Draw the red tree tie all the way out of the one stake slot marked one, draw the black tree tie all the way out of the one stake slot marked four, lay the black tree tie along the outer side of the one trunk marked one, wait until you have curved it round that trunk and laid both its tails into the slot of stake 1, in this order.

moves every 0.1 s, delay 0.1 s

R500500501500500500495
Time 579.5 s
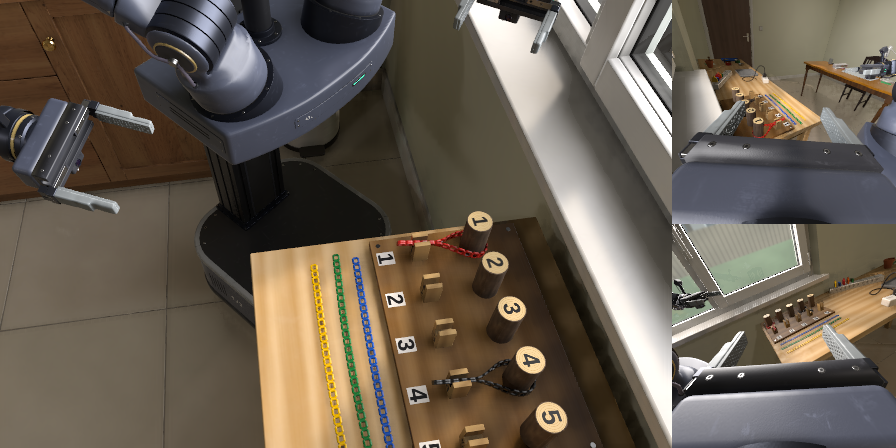C555 R436642368597514479477520405110e373597448 L560637428457511410410497543110e558566515

R505501500500500502500
R514502498500499506486
R525503497500498511500
R533505496501498515490
R538506495501497517500
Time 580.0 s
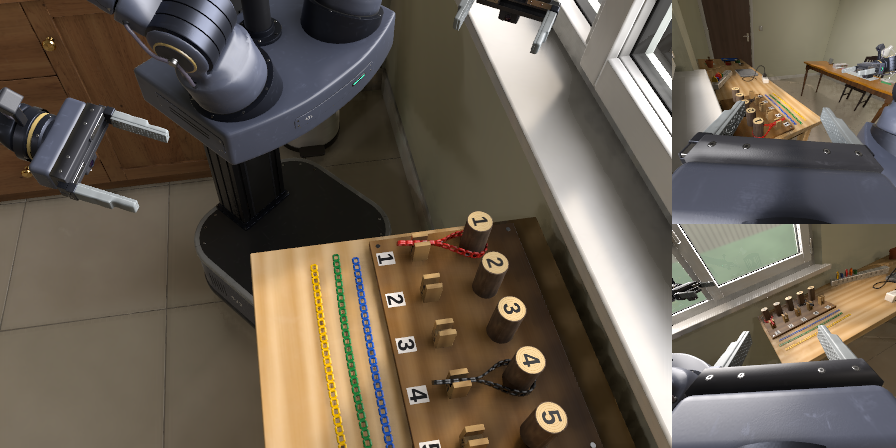C555 R444644367595525481476518404089e375592446 L560637428457511410410497543110e558566515

R538507495501497518491
R538507495500497518500 L500499501
R537506495500498518490
R537506495501498518500e534469477
R537507496501497518490e536473476 L500500501
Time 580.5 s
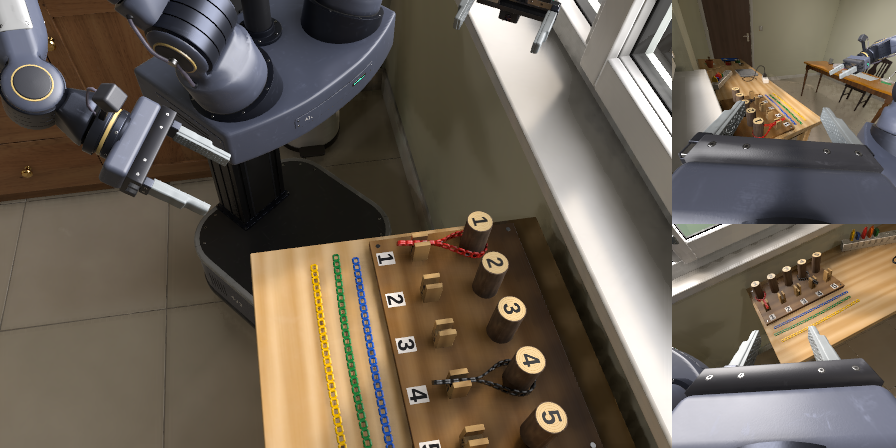C555 R465647364582555486477511403068e389573434 L560637428457511410410497543110e558566515

R540509496500496517500e540474472
R543512497499495516491e545476468
R546517499499494515500e551479465
R546522500499493512493
R544526503499491507500
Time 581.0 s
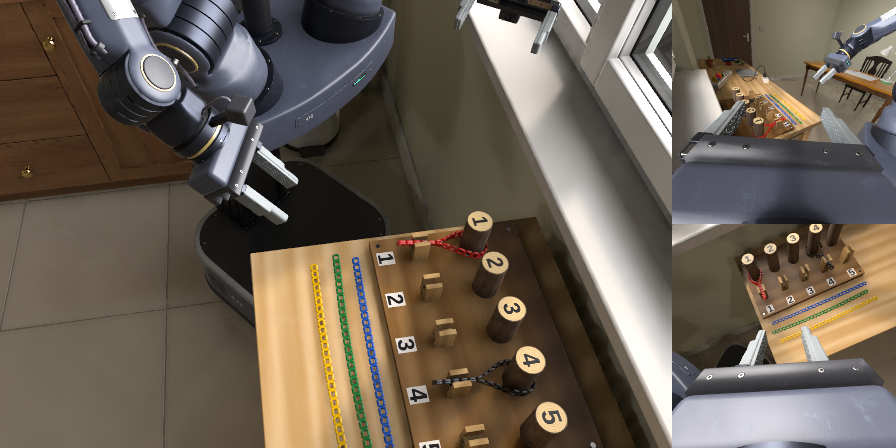C555 R488655363563578493484504401043e413560418 L560637428457511410410497543110e558566515

R541530506499490503496
R538533508498490499500
R536536509498489495496
R533537510499489494500
R532537510499489493500
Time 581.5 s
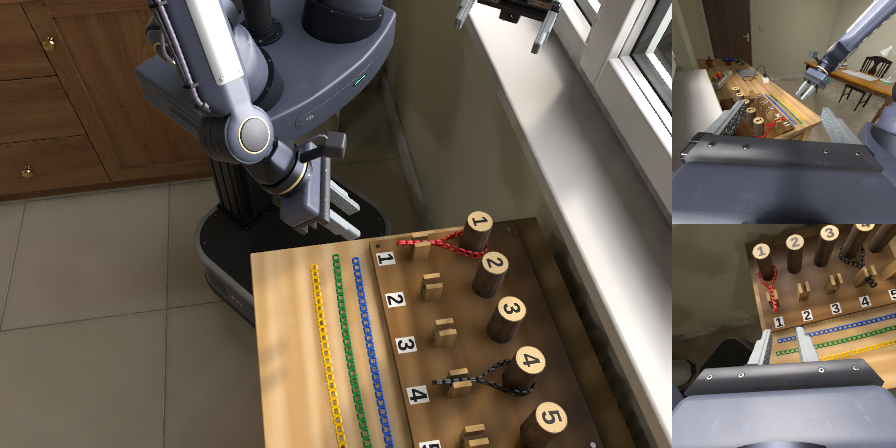C555 R509673367562579503503502400034e450558401 L560637428457511410410497543110e558566515

R526529508499491494500
R519520505499493495500
R511510503
R504504501499499498497
R501501500
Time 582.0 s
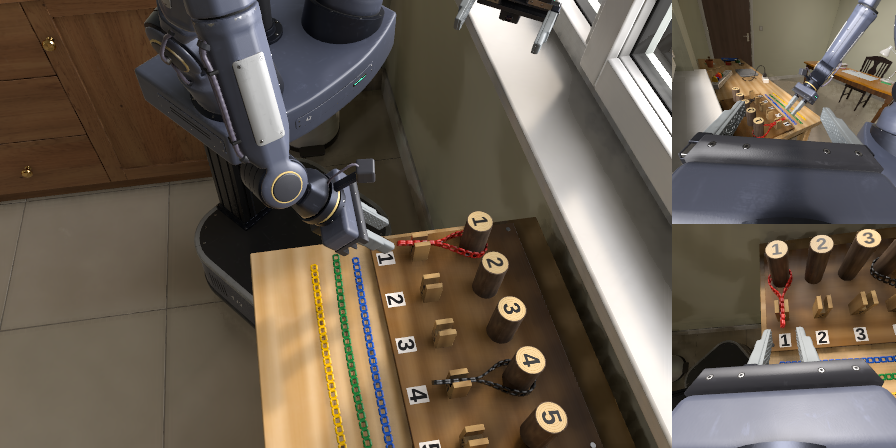C555 R520685371566574511516501401034e467568387 L560637428457511410410497543110e558566515

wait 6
R499499501
hold
R499499501
R499499501
hold
R499499501500499500497
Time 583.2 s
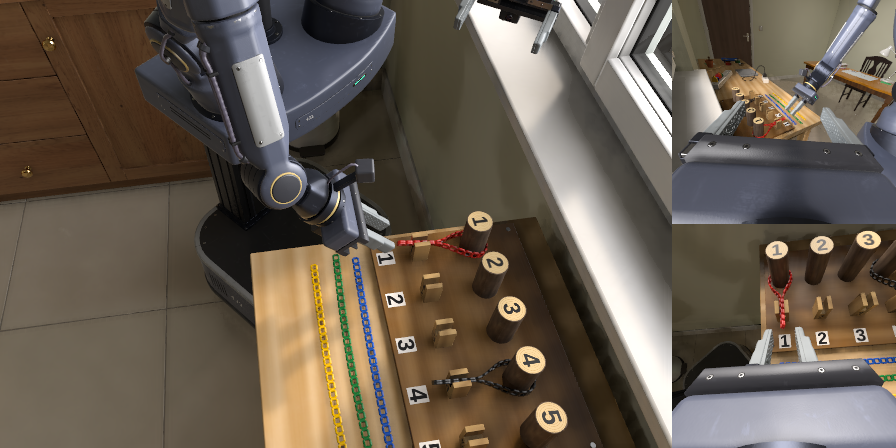C555 R520686371567574511516500401031e467569387 L560637428457511410410497543110e558566515

R502503501
R508508502500500500500
R512512503
R514514503500500500494
R514514504
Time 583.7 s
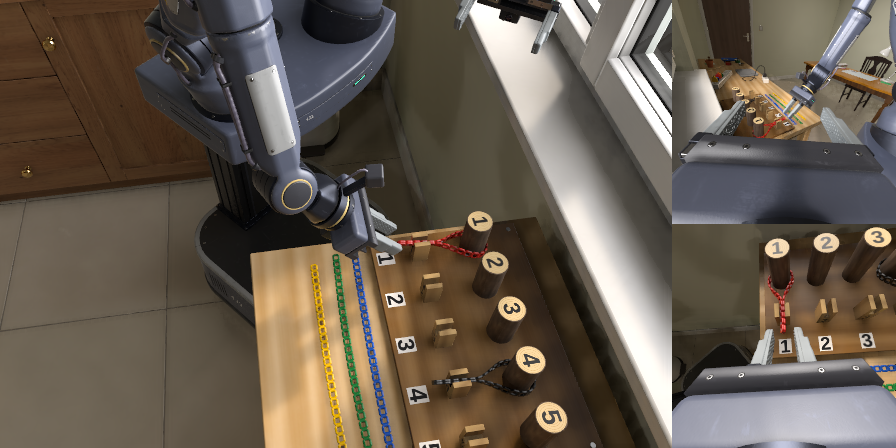C555 R524690371566574511516500401023e470571385 L560637428457511410410497543110e558566515

R511511503
R507507502
R502503501
hold
R499499501500500500484
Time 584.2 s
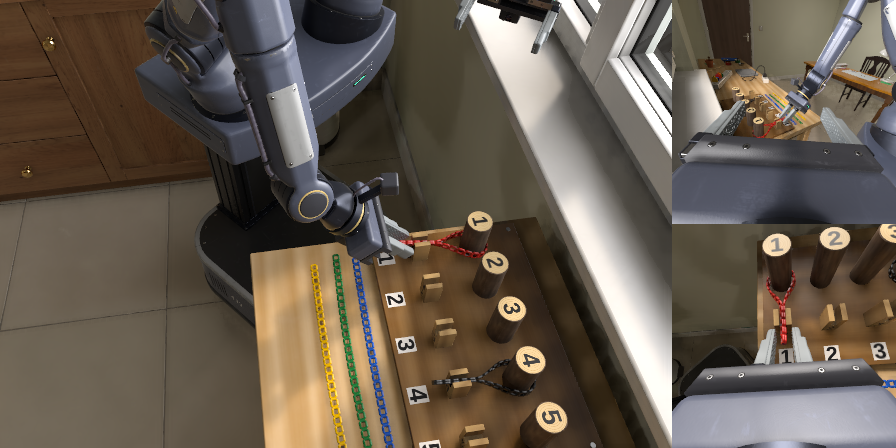C555 R529694372566574511517500401022e476575382 L560637428457511410410497543110e558566515

hold
hold
hold
hold
hold
R500489500
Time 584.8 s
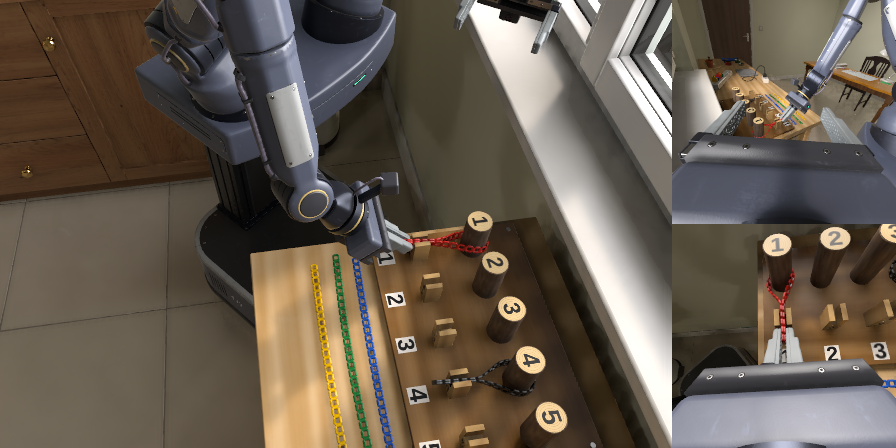C555 R529694372566574511517500401006e476575383 L560637428457511410410497543110e558566515

R501478500500500500507
R502469501
R503462502
R503455502
R503454501
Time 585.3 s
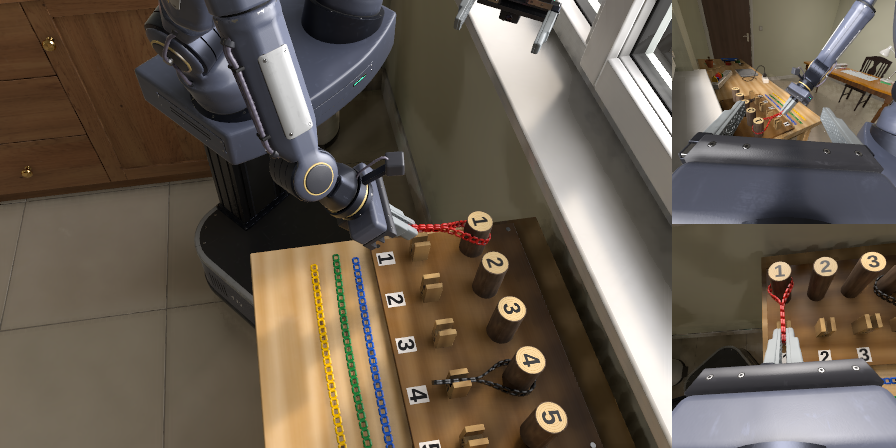C555 R530682373566574511516500401006e468567390 L560637428457511410410497543110e558566515

R502461501
R501472500500500500500
R501486500
R500495500
hold
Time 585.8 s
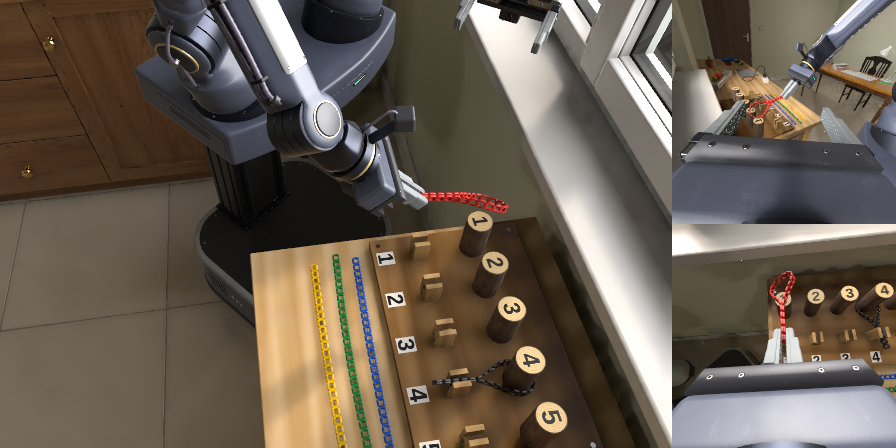C555 R531665373566574511516500401006e458559400 L560637428457511410410497543110e558566515

hold
hold
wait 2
R493500496500504500500
R486501490499508500500
R478502484499512500500
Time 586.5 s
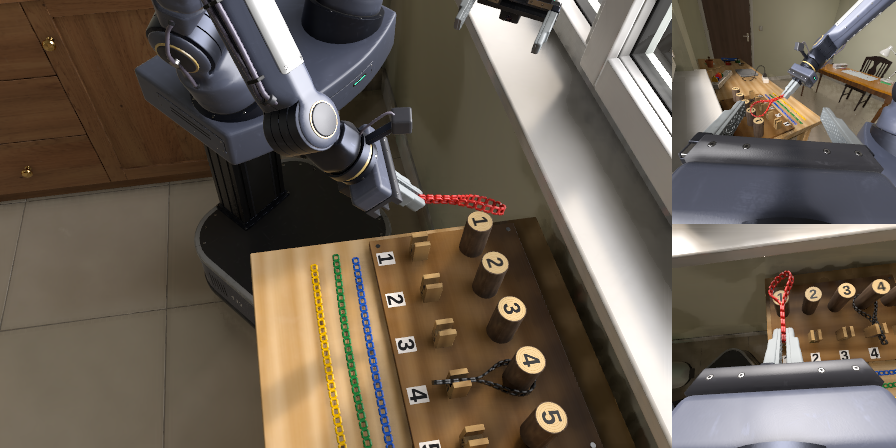C555 R529665371567574509513500401006e457559400 L560637428457511410410497543110e558566515

R473504479500516500500
R470504477500518500500
R470504476499518500500
R469504476499519500500e490499502
R469504476499518501500
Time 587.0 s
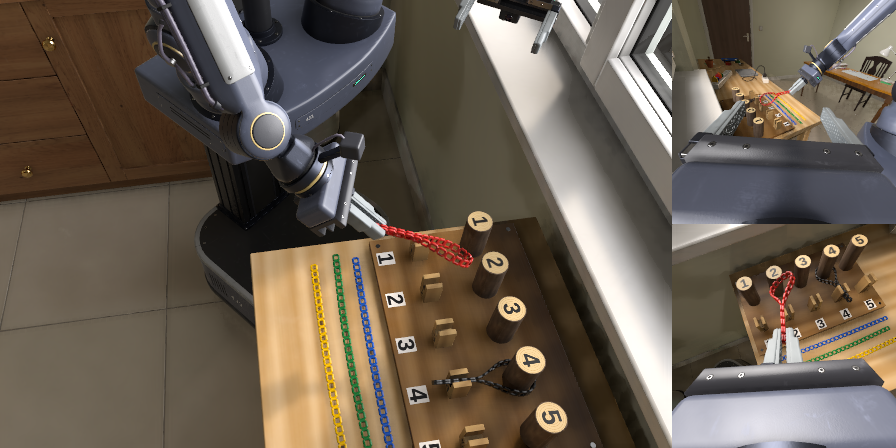C555 R515667359566574487482499402006e449558400 L560637428457511410410497543110e558566515

R469504477499518501500
R469504477499519500500
R468505477499519500500
R469507477499518500500
R471512478499518498500
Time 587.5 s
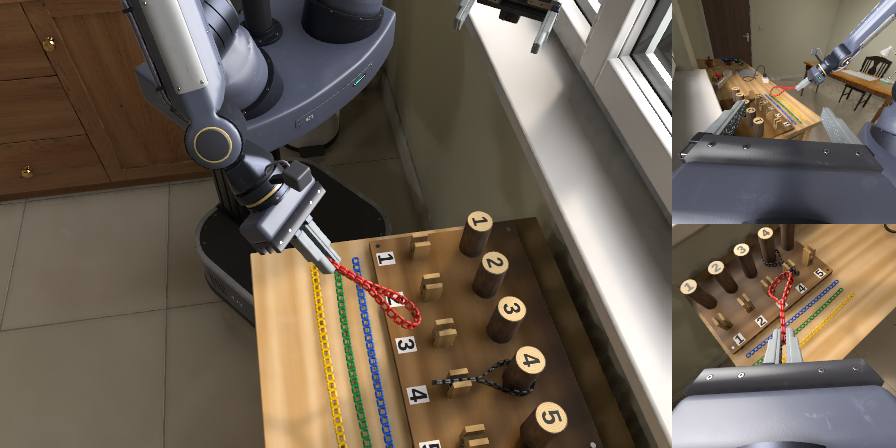C555 R498670346557574465450498414006e445558400 L560637428457511410410497543110e558566515

R473517480498518497500
R475523481496518497500
R476528481495518496500
R479533482494517495500
R481538484494516494500
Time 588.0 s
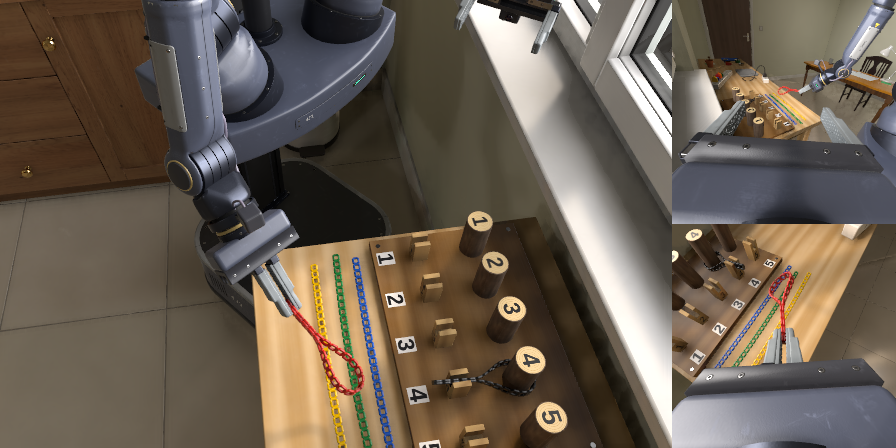C555 R485682335547568444424498435006e459565390 L560637428457511410410497543110e558566515

R484538488494514494500
R488535492495511495500
R493527496497506498500
R497520499499502499520
R499509501e508513495
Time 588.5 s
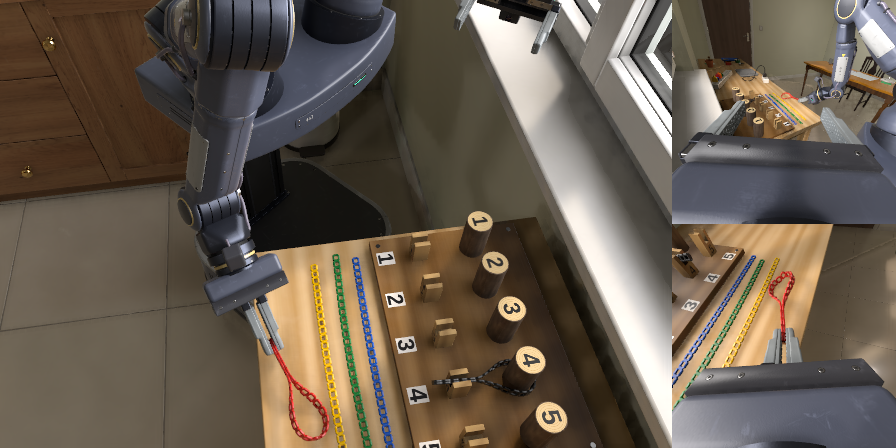C555 R479700329539560430413499451006e477589370 L560637428457511410410497543110e558566515

Re505505499
hold
hold
hold
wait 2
R498489503
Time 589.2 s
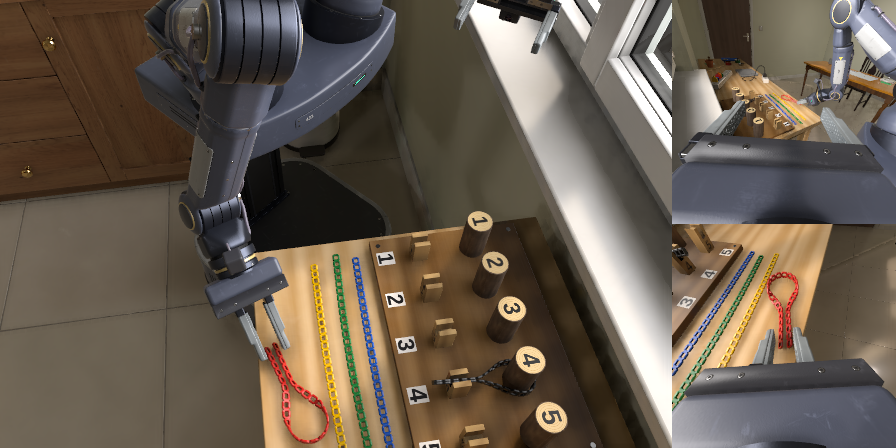C555 R479702329540560430413500451026e479592369 L560637428457511410410497543110e558566515

R498478505
R503469505500496501500
R510467503500491501500
R518477498501487501500
R525490493501483501500
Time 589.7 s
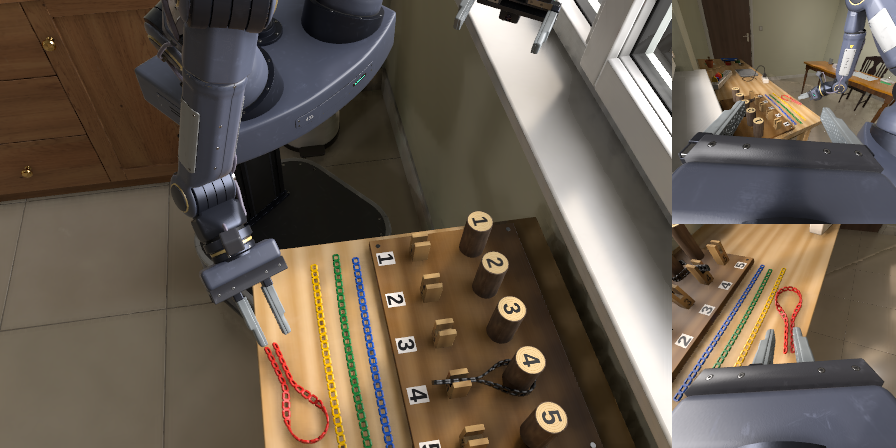C555 R480690331543560433416499445026e473579377 L560637428457511410410497543110e558566515

R529497490501481502500
R528499490501482502500
R528498491501482501500
R527498492501482501500
R527499492501482502500
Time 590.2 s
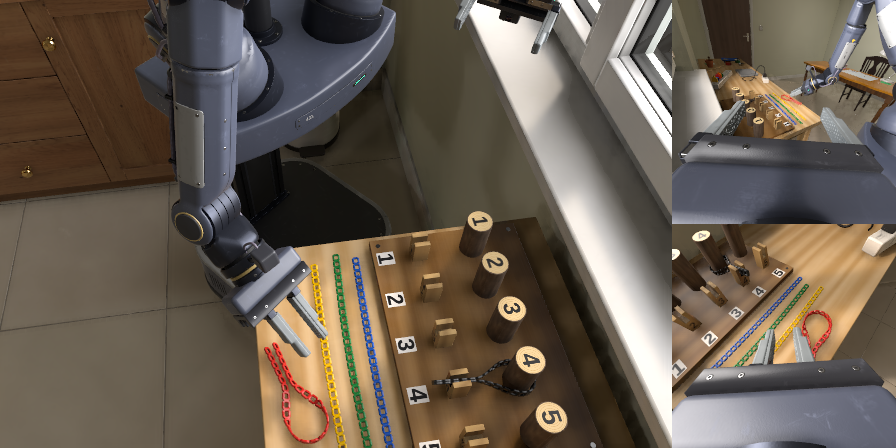C555 R495688326561563452439498421026e469577378 L560637428457511410410497543110e558566515

R526499492501482502503e507508495
R527499491501482501500
R527498492501482501500
R527498492501482502500
R526498492500482502505
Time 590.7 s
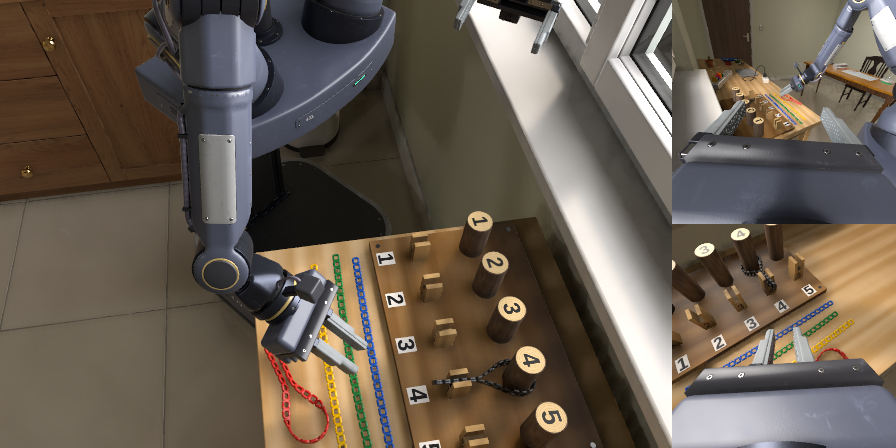C555 R510688322571566475468499405026e472581375 L560637428457511410410497543110e558566515

R526499492500482501500
R525499492501482501500
R525499492501482501500
R524498492501483501500
R518498494500487501500
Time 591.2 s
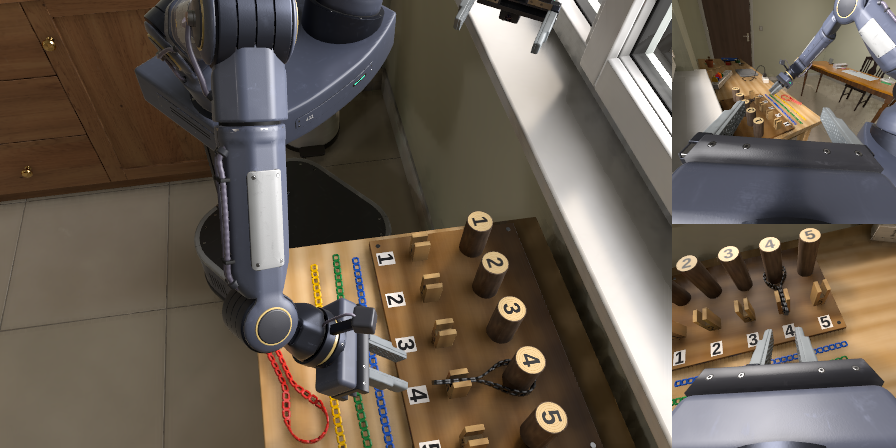C555 R525687317573568501502499400031e479590370 L560637428457511410410497543110e558566515

R512499497500492501500
R505499499500496500500
R502499500
hold
hold
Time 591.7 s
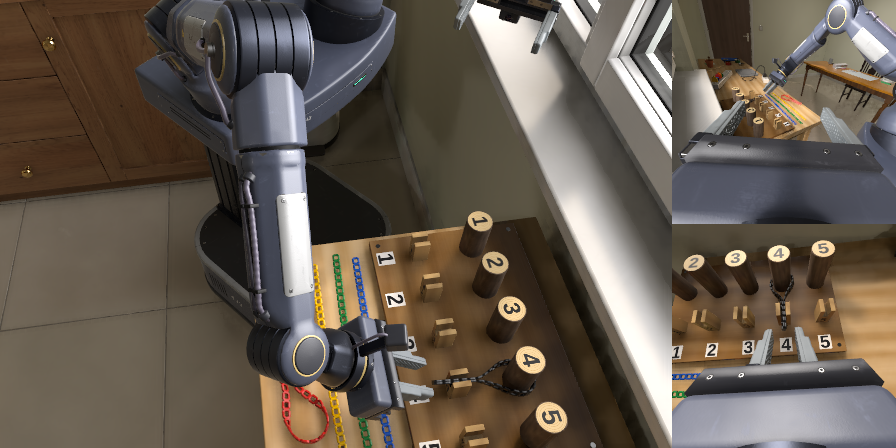C555 R531687315571569512516500401031e482596368 L560637428457511410410497543110e558566515

hold
R504503501e506505500
R509507501500500500494e509509500
R513511502
R513512503500500500491
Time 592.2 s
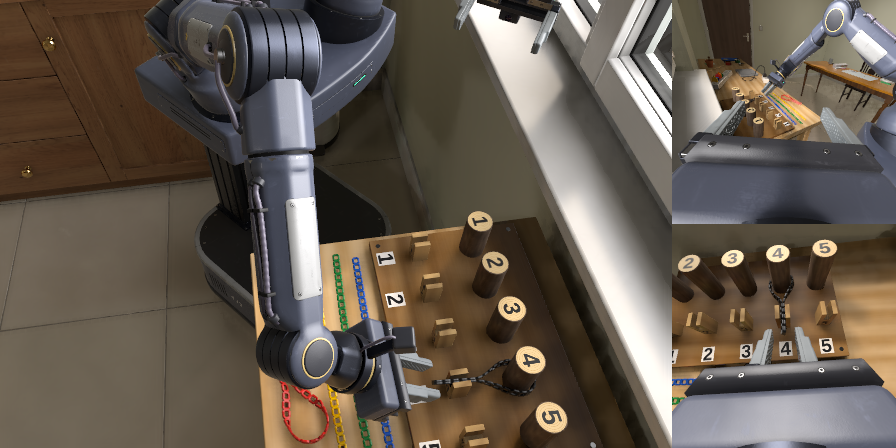C555 R534689315571569512516500401031e484598368 L560637428457511410410497543110e558566515

R512510503
R510508502
R505504501
hold
R499499501
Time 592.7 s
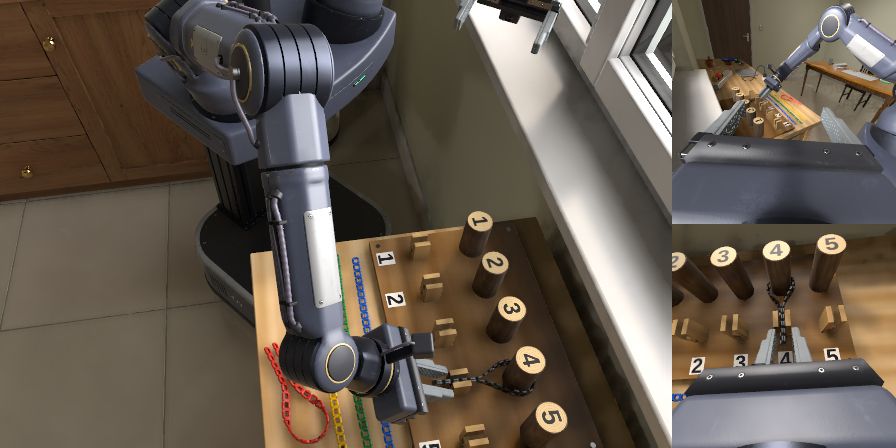C555 R539694316571569512516500401022e486602367 L560637428457511410410497543110e558566515

R499499501499500500485
hold
hold
hold
hold
hold
